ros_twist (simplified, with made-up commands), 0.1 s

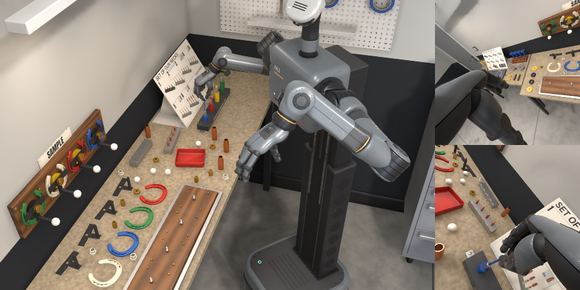R 208 -560 1032, -1 0 -100, 96 -27 -1, 6, tips 17 35 124, 24 57 125, 6 59 124, -13 40 66. L 472 381 1431, 0 0 -100, -100 0 0, 96, tips 17 13 122, 29 -106 123, 6 -107 125, -18 -107 121. Base. Camera 1005 1250 2318, -33 -71 -63, -89 45 -3

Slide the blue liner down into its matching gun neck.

right_twist: {linear: {x: -0.001, y: 0.003, z: -0.006}, angular: {x: 0.00, y: 0.00, z: 0.00}}
right_gripper: {position: 0.000}
right_thumb: {thumb_x: -0.001, thumb_y: 0.014, thumb_z: 0.000}
right_index: {index_x: 0.000, index_y: 0.000, index_z: 0.000}
right_middle: {middle_x: 0.000, middle_y: -0.014, middle_z: 0.000}
right_ring: {ring_x: 0.000, ring_y: 0.000, ring_z: 0.000}
left_twist: {linear: {x: 0.000, y: 0.000, z: 0.000}, angular: {x: 0.00, y: 0.00, z: 0.00}}
left_gripper: {position: 0.096}
left_thumb: {thumb_x: 0.000, thumb_y: 0.000, thumb_z: 0.000}
left_index: {index_x: 0.000, index_y: 0.000, index_z: 0.000}
left_middle: {middle_x: 0.000, middle_y: 0.000, middle_z: 0.000}
left_ring: {ring_x: 0.000, ring_y: 0.000, ring_z: 0.000}
cmd_vel: {linear: {x: 0.000, y: 0.000}, angular: {z: 0.00}}
